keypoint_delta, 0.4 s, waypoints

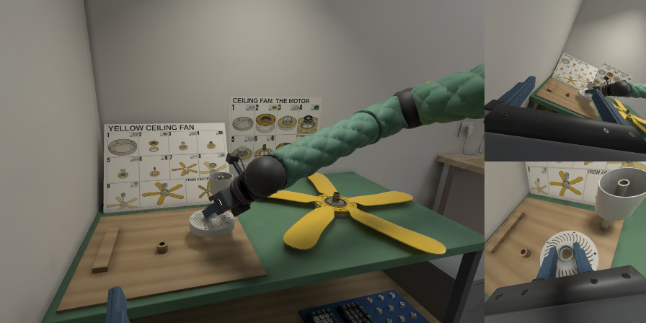R -70 326 635, -59 64 48, 63 0 77, 31. L -161 203 166, -37 -8 93, 92 -20 35, 110. Base. Camera 416, 1 29 96, 100 -3 0

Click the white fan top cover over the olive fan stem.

R561470460510501512489501486 L500500500500500500500500500
